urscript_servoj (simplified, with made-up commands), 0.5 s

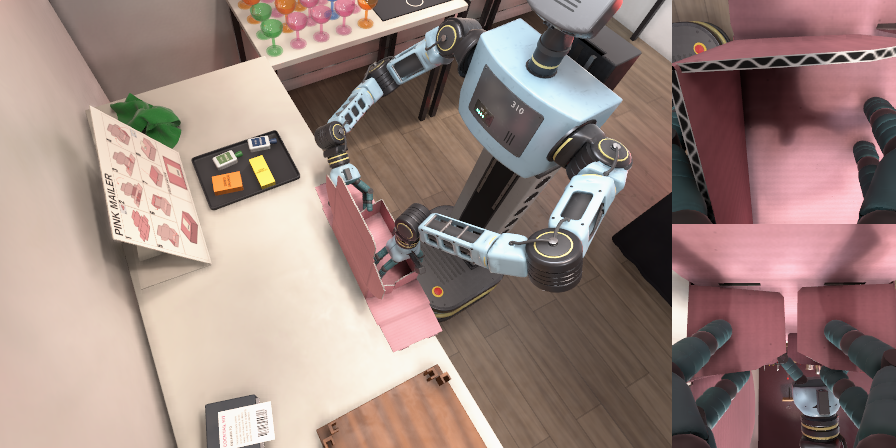R joints 21 37 -31 100 -92 66 31, 464 -73 880, 9 81 -58, -99 11 0, 64, tips 20 -44 131, 19 36 131, -19 36 131, -19 -35 132. L joints 95 30 -120 103 -94 61 68, 433 101 832, 3 -1 -100, 99 -11 4, 111, tips 19 64 131, 19 -64 131, -19 -63 131, -19 63 131. Torso joints 699. Base. Camera 836 417 1886, -26 -42 -87, -86 50 2
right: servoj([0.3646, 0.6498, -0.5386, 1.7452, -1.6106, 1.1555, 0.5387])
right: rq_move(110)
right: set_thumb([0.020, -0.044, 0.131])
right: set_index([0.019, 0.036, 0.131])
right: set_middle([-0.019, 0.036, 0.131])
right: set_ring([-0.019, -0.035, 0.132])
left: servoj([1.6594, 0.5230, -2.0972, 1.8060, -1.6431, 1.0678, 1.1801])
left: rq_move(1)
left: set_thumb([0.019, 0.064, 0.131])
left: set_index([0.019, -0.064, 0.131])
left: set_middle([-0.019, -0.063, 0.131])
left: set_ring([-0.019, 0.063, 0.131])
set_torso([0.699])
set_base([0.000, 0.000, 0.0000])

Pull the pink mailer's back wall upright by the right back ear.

right: servoj([0.3918, 0.6042, -0.5750, 1.7287, -1.6417, 1.1445, 0.5565])
right: rq_move(96)
right: set_thumb([0.019, -0.043, 0.131])
right: set_index([0.019, 0.042, 0.131])
right: set_middle([-0.019, 0.042, 0.131])
right: set_ring([-0.019, -0.042, 0.131])
left: servoj([1.7121, 0.5381, -2.0786, 1.8194, -1.5573, 1.1179, 1.1375])
left: rq_move(9)
left: set_thumb([0.019, 0.060, 0.132])
left: set_middle([-0.019, -0.064, 0.131])
left: set_ring([-0.019, 0.059, 0.133])
